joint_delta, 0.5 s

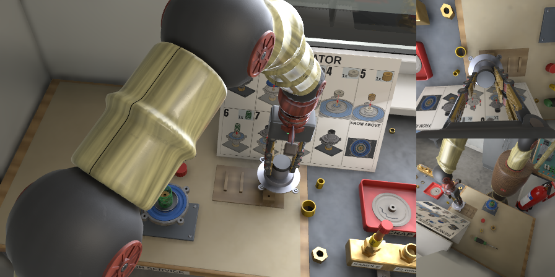R joints 31 27 32 82 0 39 -28, 554 -318 107, 1 0 -100, 6 100 0, 43. Torso joints 253. Camera -37 -179 950, 61 4 -79, 7 -100 1

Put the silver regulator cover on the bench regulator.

R495452486524500538505491
